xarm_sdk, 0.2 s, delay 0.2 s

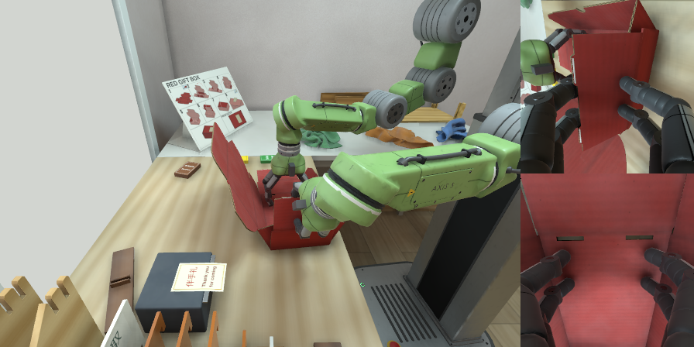R 515 -70 797, 0 0 -100, -100 -1 0, 80, tips 18 -48 147, 18 48 146, -18 48 146, -18 -48 147. L 518 122 899, 1 -71 -71, -1 71 -71, 25, tips 18 21 147, 18 -21 147, -18 -21 147, -18 21 147. Base. Camera 662 552 1258, -9 -85 -51, -99 12 -1
right.set_servo_cartesian([515.4, -69.9, 797.3, -179.8, 0.1, -89.6])
right.set_gripper_position(541)
right.move_thumb(18.4, -47.7, 147.0)
right.move_index(18.4, 48.5, 146.1)
right.move_middle(-18.4, 48.1, 146.2)
right.move_ring(-18.4, -48.5, 146.6)
left.set_servo_cartesian([517.9, 122.1, 899.0, -135.1, -0.1, -179.4])
left.set_gripper_position(171)
left.move_thumb(18.1, 20.6, 146.8)
left.move_index(18.4, -20.8, 146.8)
left.move_middle(-18.4, -21.0, 146.6)
left.move_ring(-18.4, 21.3, 146.5)
base.move(0.0, 0.0, 0.0)

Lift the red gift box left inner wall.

right.set_servo_cartesian([512.6, -70.6, 784.9, -180.1, -0.2, -89.8])
right.set_gripper_position(439)
right.move_thumb(18.4, -47.9, 147.0)
right.move_index(18.4, 41.2, 147.0)
right.move_middle(-18.4, 46.0, 146.7)
right.move_ring(-18.4, -44.0, 147.4)
left.set_servo_cartesian([519.6, 118.5, 900.3, -138.8, -0.4, -179.6])
left.set_gripper_position(165)
left.move_thumb(18.1, 19.9, 146.7)
left.move_index(18.4, -21.2, 147.1)
left.move_middle(-18.4, -21.3, 146.8)
left.move_ring(-18.4, 20.0, 146.0)
base.move(0.1, 0.0, 0.0)
